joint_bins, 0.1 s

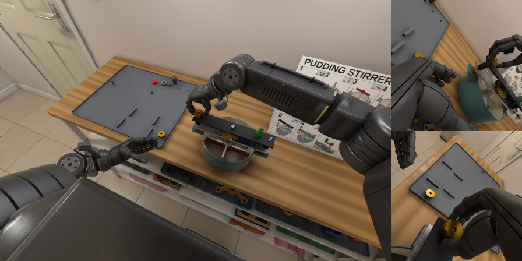R joints 83 2 -89 77 92 -54 -14, 471 177 160, 0 -3 -100, 5 100 -3, 26, tips 12 20 104, 20 59 105, 5 59 105, -8 33 55, -18 33 49. L joints -44 13 37 129 104 -58 31, 299 265 126, 29 -96 -3, -89 -29 36, 81, tips 13 10 103, 18 -89 104, 3 -90 105, -11 -90 102, -24 -88 86. Torso joints 776. Base. Camera 119 31 586, 54 24 -81, 41 -91 0

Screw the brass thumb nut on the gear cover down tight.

128 125 128 120 137 122 109 25 128 128 128 128 126 128 128 127 128 128 128 128 128 128 128 128 128 128 128 128 128 128 255 128 128 128 128 128 128 128 128 128 128 128 128 128 128 128 128 128 128 128
